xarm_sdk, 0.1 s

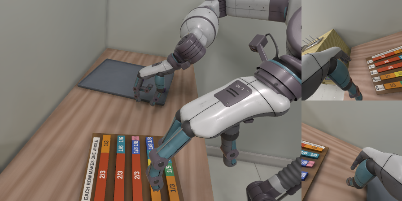R 648 -263 84, 9 11 -99, 93 -37 4, 19, tips 21 31 154, 23 86 155, 8 54 92. L 650 233 262, 0 -1 -100, -98 -18 0, 119, tips 22 14 152, 30 -130 154, 6 -130 154. Base. Camera 799 489 543, -19 -84 -51, -98 15 13
right.set_servo_cartesian([648.0, -262.5, 84.4, 177.6, -7.5, 68.7])
right.set_gripper_position(134)
right.move_thumb(21.2, 30.9, 153.6)
right.move_index(22.8, 86.3, 155.3)
right.move_middle(8.5, 54.0, 92.3)
left.set_servo_cartesian([650.1, 233.0, 262.2, 180.0, -0.3, -79.8])
left.set_gripper_position(850)
left.move_thumb(21.6, 13.6, 151.9)
left.move_index(29.9, -129.6, 153.6)
left.move_middle(5.8, -130.2, 154.5)
base.move(0.0, 0.0, 0.0)

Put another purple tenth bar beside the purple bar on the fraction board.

right.set_servo_cartesian([651.0, -318.4, 84.6, 177.7, -11.6, 64.7])
right.set_gripper_position(133)
right.move_thumb(21.0, 30.8, 153.6)
right.move_index(22.7, 86.3, 155.3)
right.move_middle(8.4, 54.2, 91.8)
left.set_servo_cartesian([649.6, 233.2, 261.9, 179.9, -0.2, -79.8])
